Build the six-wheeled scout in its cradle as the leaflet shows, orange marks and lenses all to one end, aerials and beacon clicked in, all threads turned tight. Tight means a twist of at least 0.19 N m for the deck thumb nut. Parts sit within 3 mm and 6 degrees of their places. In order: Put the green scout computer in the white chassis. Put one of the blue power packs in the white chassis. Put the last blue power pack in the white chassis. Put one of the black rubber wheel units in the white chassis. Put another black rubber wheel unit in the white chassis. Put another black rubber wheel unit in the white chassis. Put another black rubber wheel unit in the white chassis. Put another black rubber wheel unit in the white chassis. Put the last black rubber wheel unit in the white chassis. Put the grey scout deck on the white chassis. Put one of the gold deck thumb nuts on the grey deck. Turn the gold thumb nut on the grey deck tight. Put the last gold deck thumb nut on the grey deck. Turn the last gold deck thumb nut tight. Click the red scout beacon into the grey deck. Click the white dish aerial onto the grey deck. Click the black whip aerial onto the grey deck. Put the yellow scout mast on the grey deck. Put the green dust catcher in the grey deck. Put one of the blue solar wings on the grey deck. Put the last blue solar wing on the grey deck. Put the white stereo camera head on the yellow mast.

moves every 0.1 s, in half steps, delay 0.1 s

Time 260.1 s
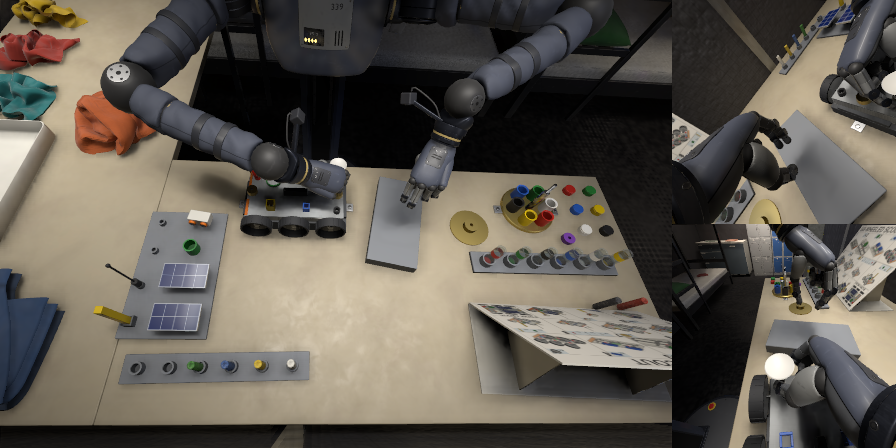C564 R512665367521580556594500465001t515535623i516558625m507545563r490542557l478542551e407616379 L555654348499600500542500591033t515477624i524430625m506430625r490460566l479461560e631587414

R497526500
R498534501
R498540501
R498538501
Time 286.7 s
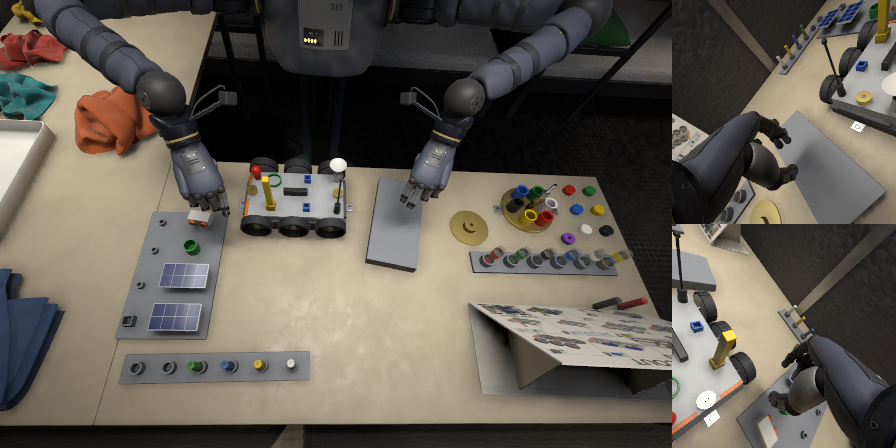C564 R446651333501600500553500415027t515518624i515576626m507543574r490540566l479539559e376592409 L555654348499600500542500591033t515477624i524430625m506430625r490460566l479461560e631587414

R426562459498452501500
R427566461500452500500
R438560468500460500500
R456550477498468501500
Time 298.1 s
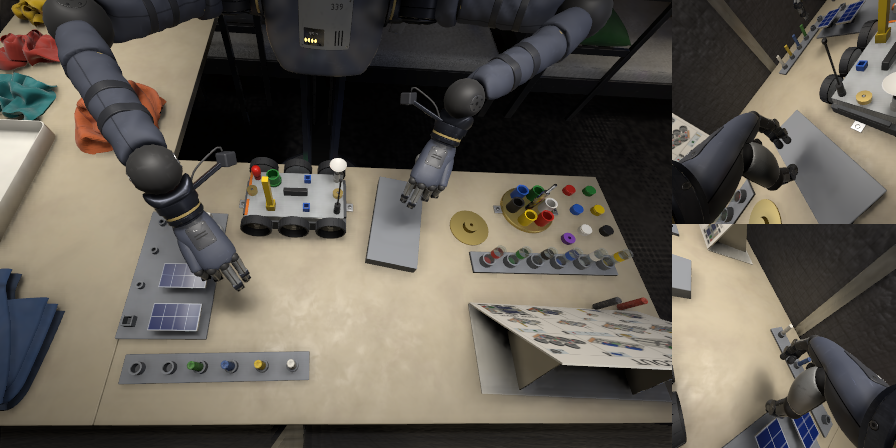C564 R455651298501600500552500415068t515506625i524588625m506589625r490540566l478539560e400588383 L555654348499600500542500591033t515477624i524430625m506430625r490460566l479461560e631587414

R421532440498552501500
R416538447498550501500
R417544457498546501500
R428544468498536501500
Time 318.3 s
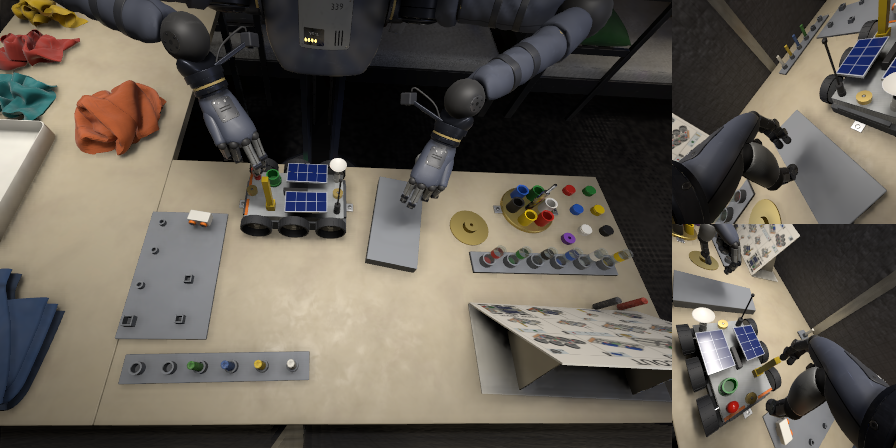C564 R460634353500600501567501426064t515507624i524586625m507586625r490540565l478539559e375583414 L555654348499600500542500591033t515477624i524430625m506430625r490460566l479461560e631587414

R411538466498444501500e479540525
R411554466500444500500e489536509
R415568468500444500500e498536491
R426584472498452501500e503536482
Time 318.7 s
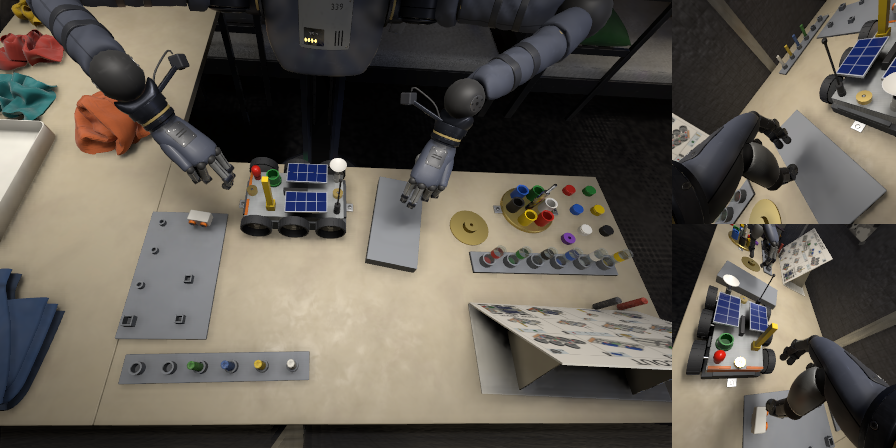C564 R443642347500600501589500454064t515507624i524586625m507586625r490540566l478539559e372589417 L555654348499600500542500591033t515477624i524430625m506430625r490460566l479461560e631587414

R441592478498460501500e508532475
R460588486500472500500e508530478
R478574492500484500500e509520480
R490554498498494501500e506514488
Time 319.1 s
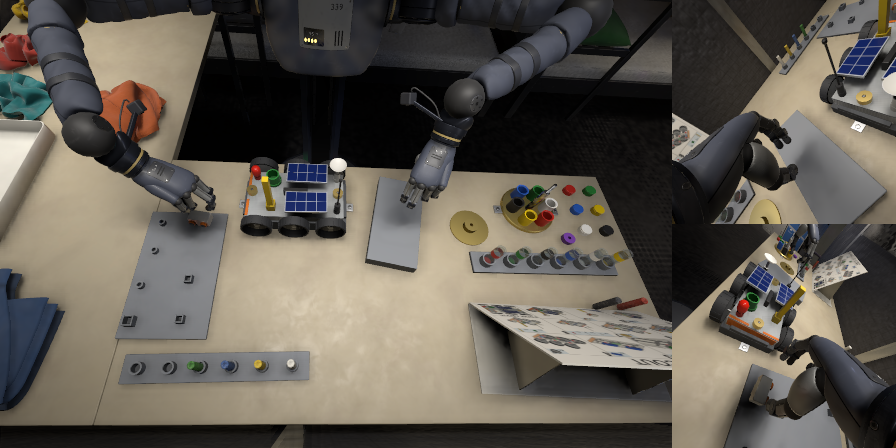C564 R429663341501600501598500483064t515507624i524586625m507586625r490540566l478539559e374598411 L555654348499600500542500591033t515477624i524430625m506430625r490460566l479461560e631587414

R497532500
R500514500
hold
R500500500
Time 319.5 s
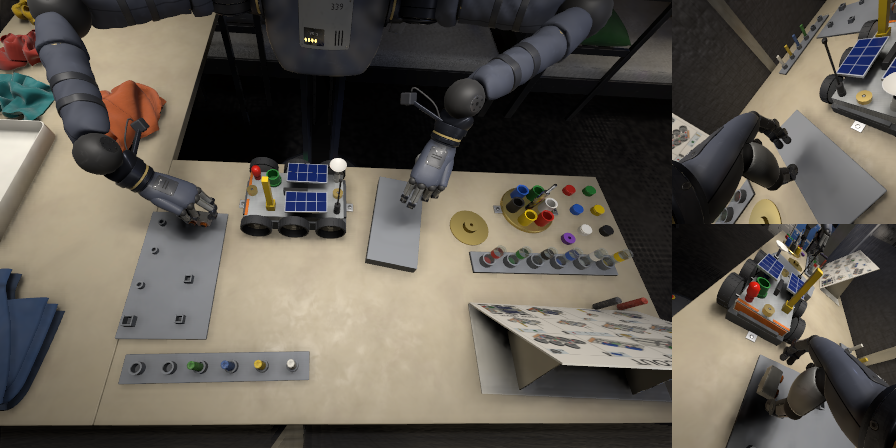C564 R428669341500600500599500484064t515507624i524586625m507586625r490540566l478539559e374599411 L555654348499600500542500591033t515477624i524430625m506430625r490460566l479461560e631587414

hold
hold
hold
hold
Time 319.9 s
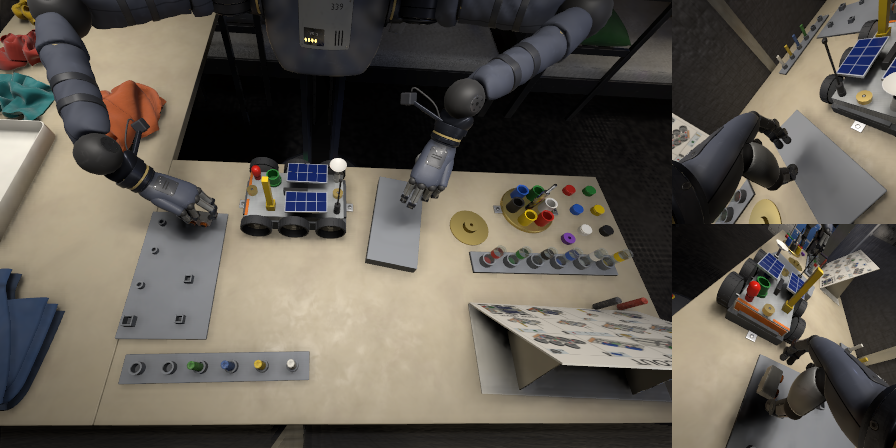C564 R428669341500600500599500484064t515507624i524586625m507586625r490540566l478539559e374599411 L555654348499600500542500591033t515477624i524430625m506430625r490460566l479461560e631587414

hold
hold
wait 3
R501520502500498500500
R501540502t500505500i500496500m499496500
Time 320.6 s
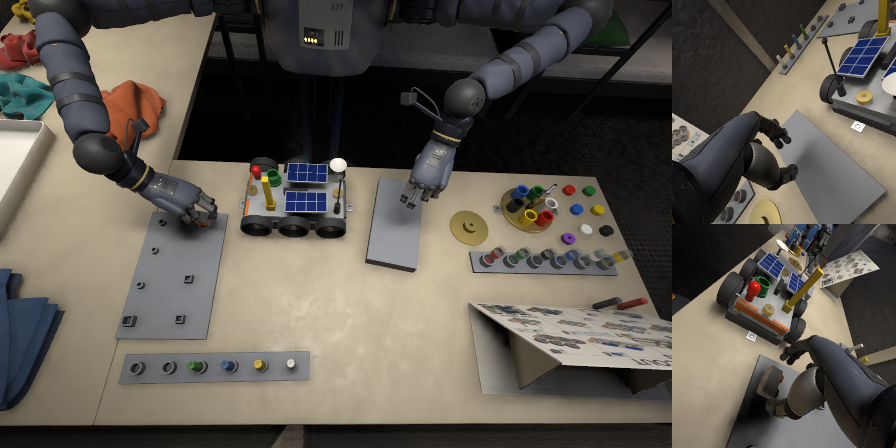C564 R428669341500600500599500484064t515507624i524586625m507586625r490540566l478539559e374600410 L555654348499600500542500591033t515477624i524430625m506430625r490460566l479461560e631587414

R500540500i500495500m499495500
R500526500t500505500i500495500m500495500
R501512502t500505500i500495500m500495500
Rt500502500i500499500m500499500
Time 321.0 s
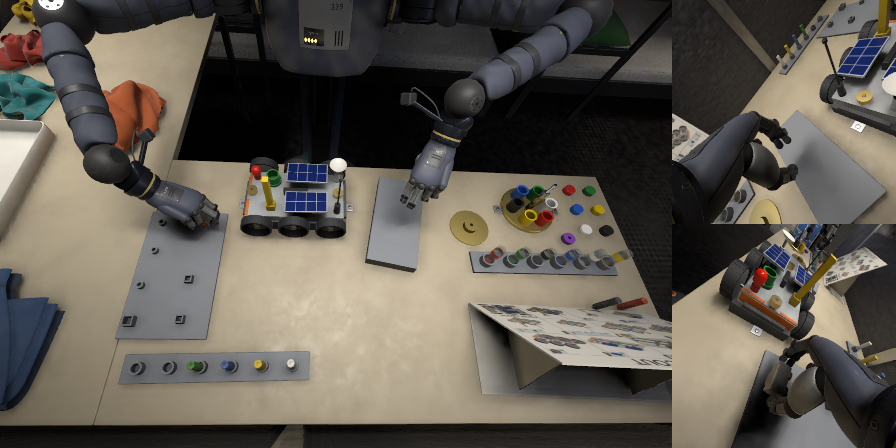C564 R429677341500600501599500485054t515512624i524581625m506582625r490540566l478539559e375602409 L555654348499600500542500591033t515477624i524430625m506430625r490460566l479461560e631587414

R500500500t500507500i500497500m500497500r500500498l501501499
Rt500511499i500495500m500495499r500500497l501500497
Rt501511499i500494500m500494499
Rt501511498i500493499m500493498r500500497l501500497
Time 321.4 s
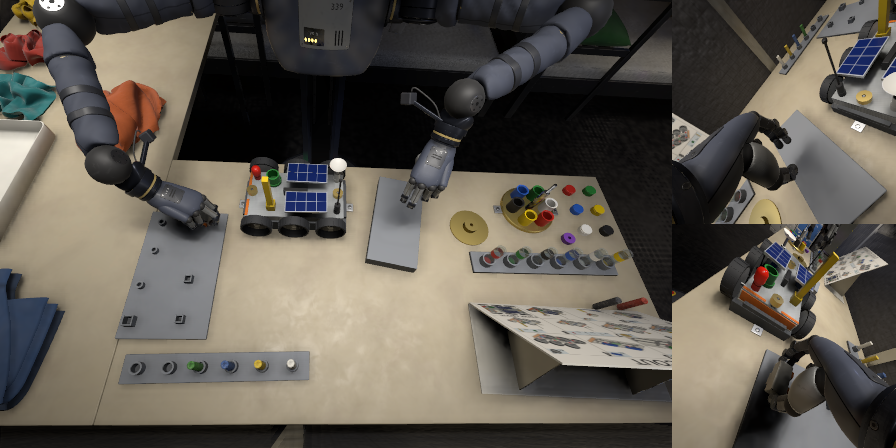C564 R429677341500600500599500485048t515516624i524579626m506579625r490540563l479539557e375602409 L555654348499600500542500591033t515477624i524430625m506430625r490460566l479461560e631587414

R500496500i499493499r500500497
R500492500i499493499l501501498
R500488500m500494499r500500497l500500498
R500486500
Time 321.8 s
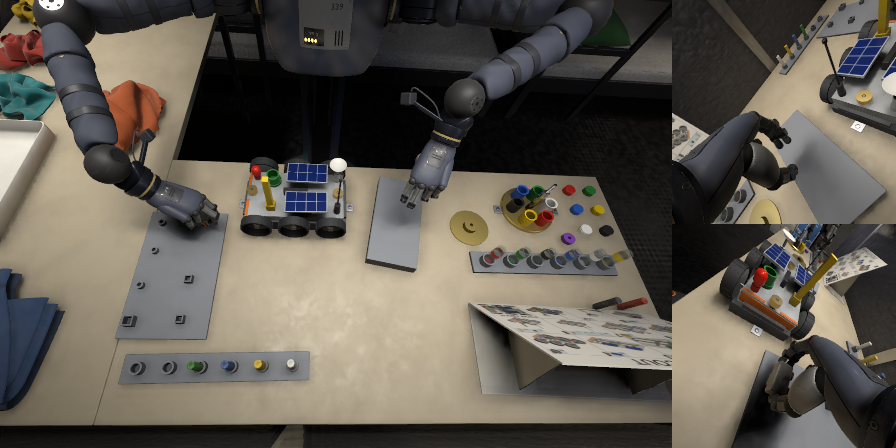C564 R429675341500600500599500485048t515515624i524578625m506578625r490540560l479540554e375602410 L555654348499600500542500591033t515477624i524430625m506430625r490460566l479461560e631587414

Rt501512499r500501497l500500498
hold
hold
R511476501500510500500r499501498l500501499
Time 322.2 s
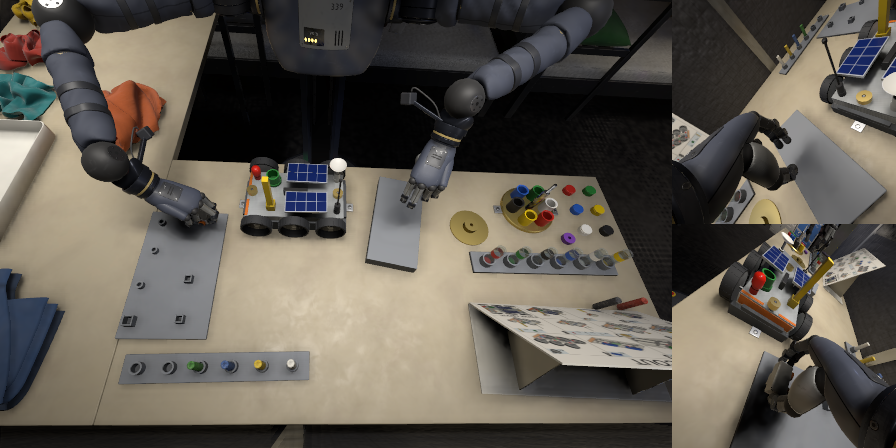C564 R429674341500600500599500485048t515515624i524578625m506578625r491541558l479540553e374602410 L555654348499600500542500591033t515477624i524430625m506430625r490460566l479461560e631587414

R524450504500522500500
R538432506499534498500e491468520
R550424508500544500500e490462523
R555422507502552499500r500502499l500501499e497458515
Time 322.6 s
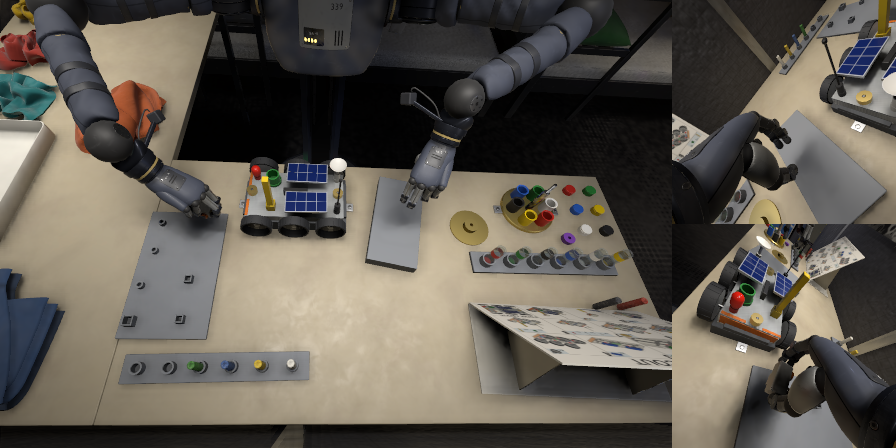C564 R436661342500600500592500462048t515515624i524578625m506578625r490541556l479541552e372595414 L555654348499600500542500591033t515477624i524430625m506430625r490460566l479461560e631587414

R557426508502554499500
R559428506502554499500
R559432506502554499500
R557434508502554499500
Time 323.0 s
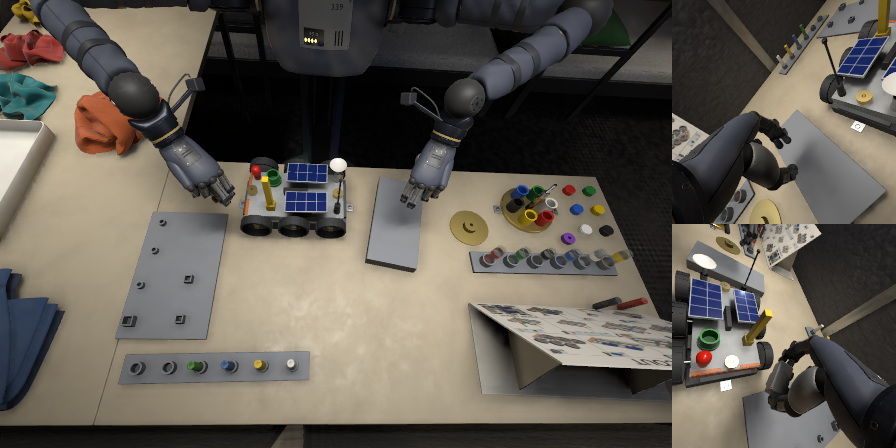C564 R449645344501600500570500429048t515515624i524578625m506578625r490543556l478542551e374586414 L555654348499600500542500591033t515477624i524430625m506430625r490460566l479461560e631587414

R557438508502554499500
R557442508502556499500
R557448508500556497500e550434463
R556456506500552497500e556436461
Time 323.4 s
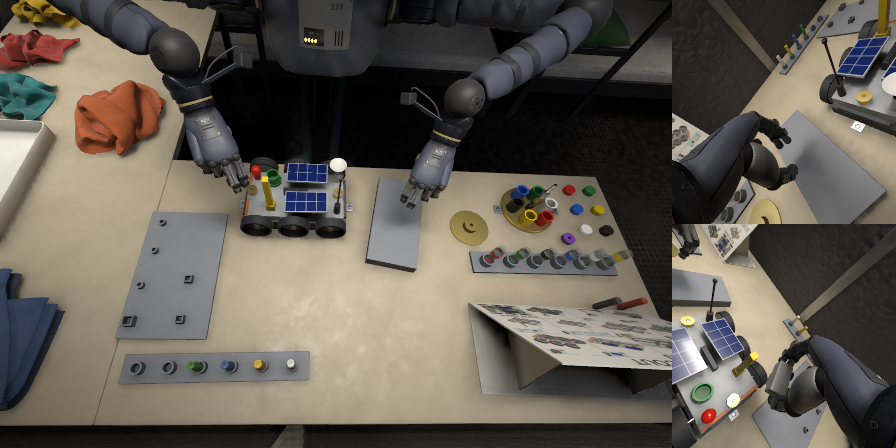C564 R461633345502600500536500407048t515515624i524578625m506578625r490543556l478542551e382573408 L555654348499600500542500591033t515477624i524430625m506430625r490460566l479461560e631587414

R552464504500548497500
R542482505502542499500
R532500505502532499500
R521512504500520500500
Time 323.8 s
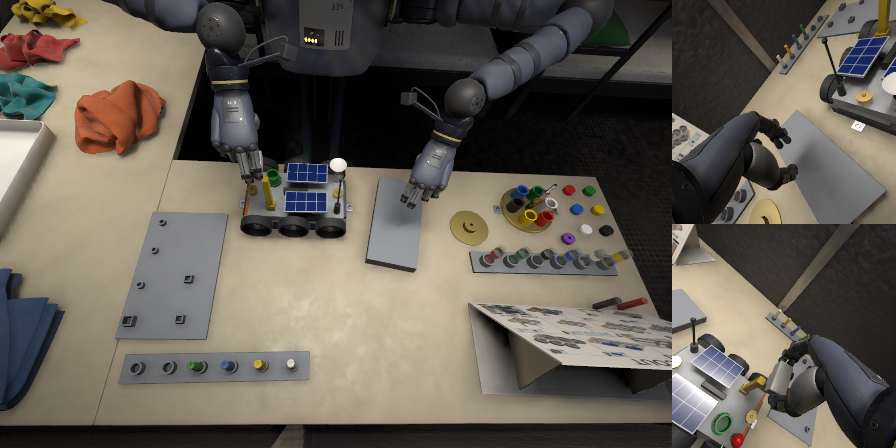C564 R470628346502600500508500400048t515515624i524578625m506578625r490543556l478542551e391566401 L555654348499600500542500591033t515477624i524430625m506430625r490460566l479461560e631587414

R510518502500510500500
R503514500
hold
hold
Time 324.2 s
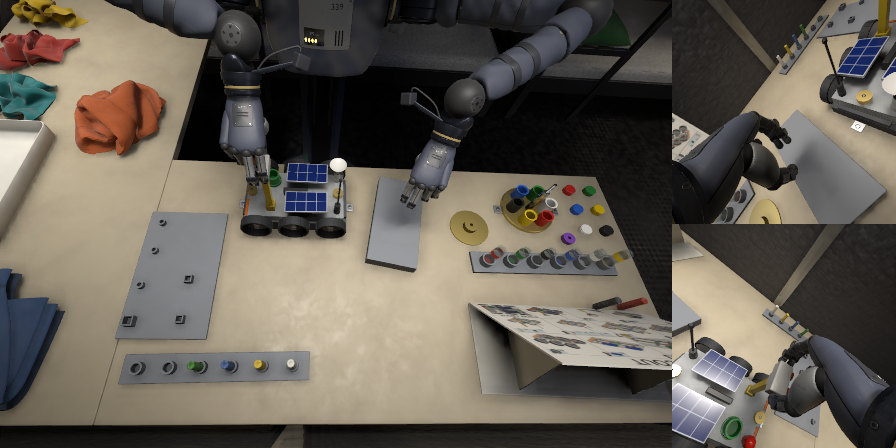C564 R472631346502600500501500400048t515515624i524578625m506578625r490543556l478542551e396564397 L555654348499600500542500591033t515477624i524430625m506430625r490460566l479461560e631587414

hold
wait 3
R500506500500502500500
R502512499501502502500
R502514499
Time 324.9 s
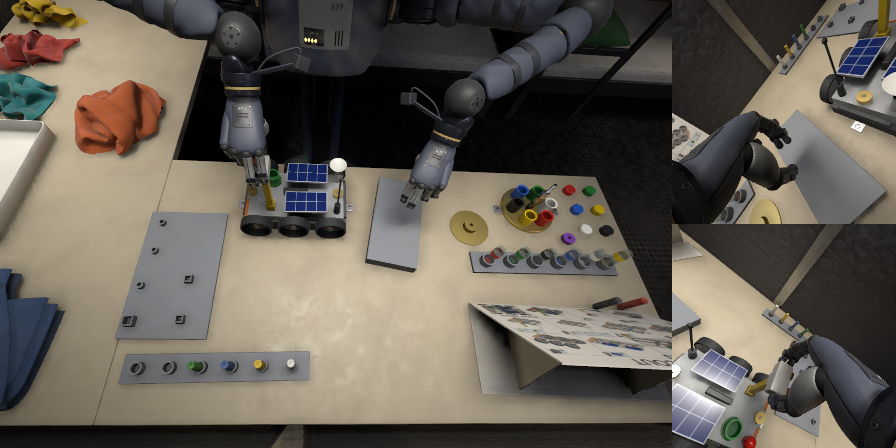C564 R472632346502600500500500400048t515515624i524578625m506578625r490543556l478542551e396564397 L555654348499600500542500591033t515477624i524430625m506430625r490460566l479461560e631587414

R500512500
R498512501
R498510501
R500506500
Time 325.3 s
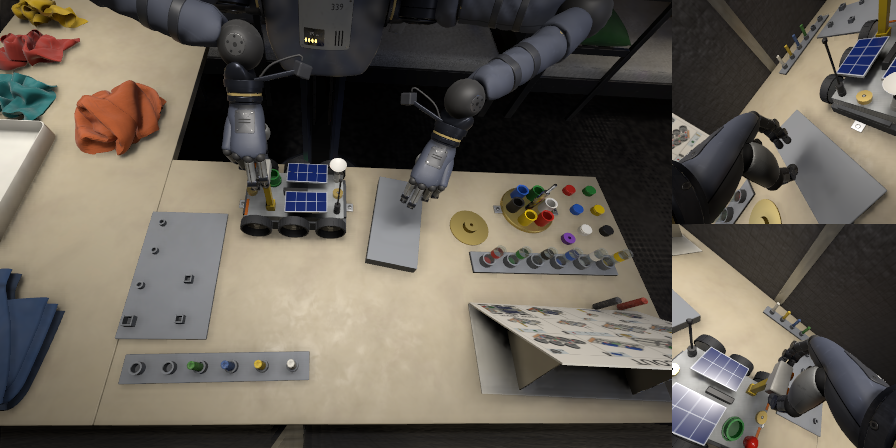C564 R472635346502600501500501400048t515515624i524578625m506578625r490543556l478542551e396566396 L555654348499600500542500591033t515477624i524430625m506430625r490460566l479461560e631587414

hold
hold
hold
R498504501
R498508501
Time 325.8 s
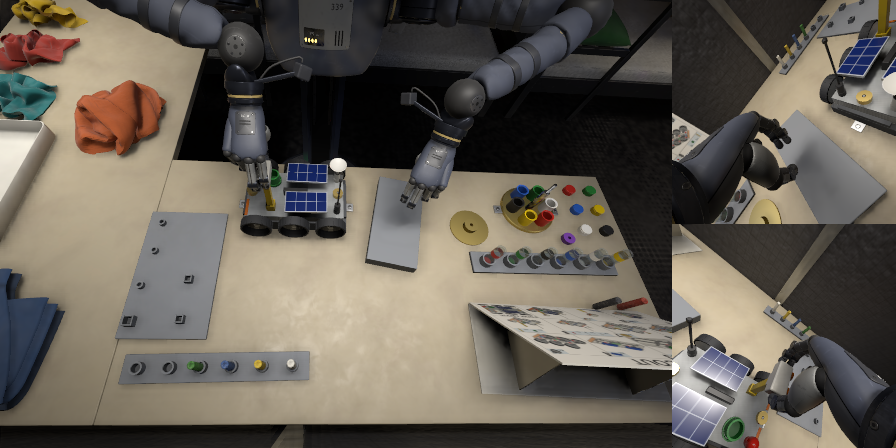C564 R472635346502600501500501400048t515515624i524578625m506578625r490543556l478542551e396566395 L555654348499600500542500591033t515477624i524430625m506430625r490460566l479461560e631587414

R500510500e504496499
R500508500m499495499e506496498
hold
hold
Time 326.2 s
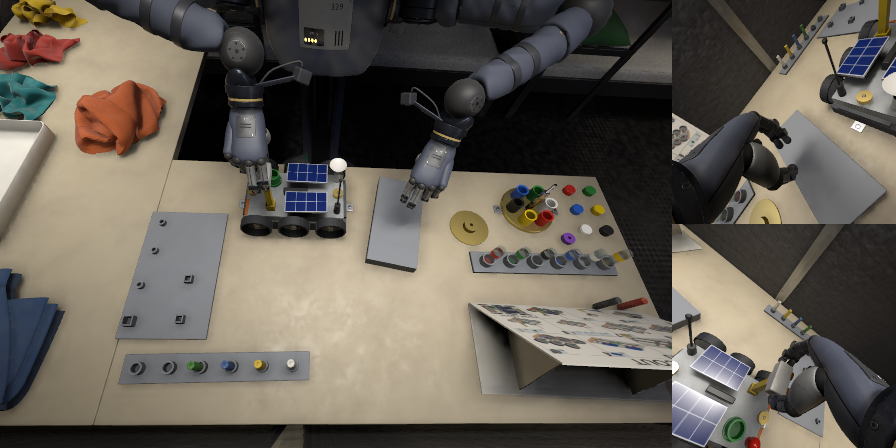C564 R472637346502600501500501400048t515515624i523578625m506578625r490543556l478542551e397566395 L555654348499600500542500591033t515477624i524430625m506430625r490460566l479461560e631587414

R500500500
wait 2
Rt501509499i500495500m500496500
R500498500t500503500i500498500m500499500
Rt500499500i500501500m500501500
R498496501t500498500i500502500m500502500
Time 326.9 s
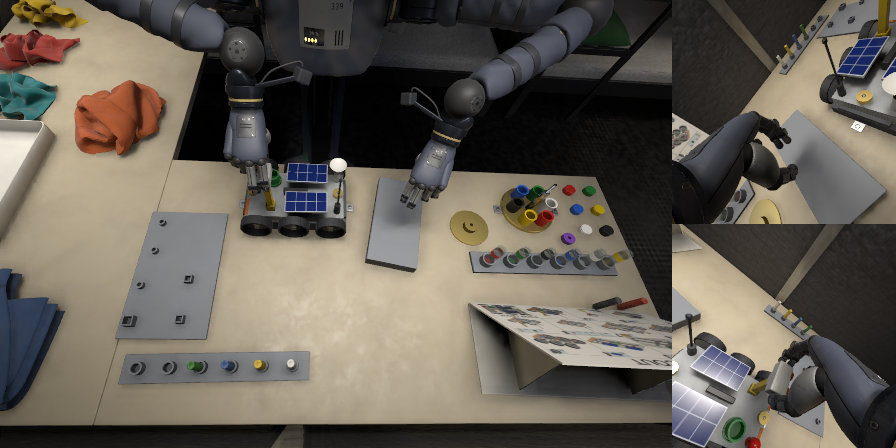C564 R472637346502600501500501400049t515515624i524578626m506579625r490543556l478542551e397566395 L555654348499600500542500591033t515477624i524430625m506430625r490460566l479461560e631587414

R498490501t500497500i500503500m500503500
R501482502t500496500i500504500m500504500
R500474500t500496500r500498504l500499504
R496470501l500499503
